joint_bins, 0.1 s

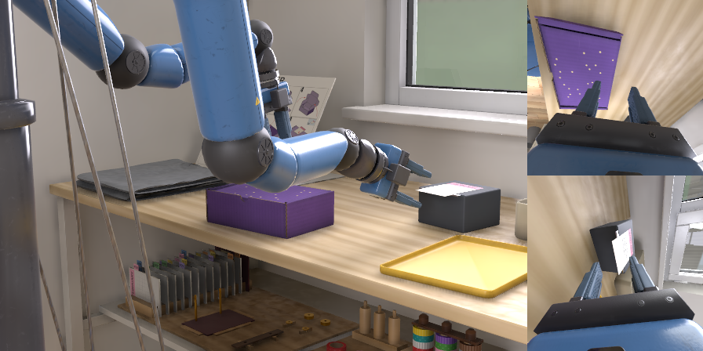R joints 1 8 81 -41 -33 136, 665 -305 860, 83 -37 -43, 39 -17 90, 50. L joints -18 42 60 6 -93 -84, 670 5 926, 12 -15 -98, 97 -20 15, 50. Torso joints 689. Base. Camera -773 -809 1166, 85 50 -18, 50 -86 -1

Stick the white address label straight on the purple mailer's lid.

130 133 121 129 130 127 135 128 128 128 128 128 128 27 128 128 128 128
